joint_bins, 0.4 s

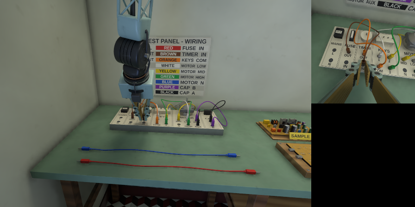R joints 50 53 115 60 -22 -22, 475 -694 82, 0 -50 -87, -100 0 0, 11. Torso joints 241. Base. Camera 361 2 416, 8 -93 -36, -100 -8 1

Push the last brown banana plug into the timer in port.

128 130 128 125 127 131 8 128 128 128 128
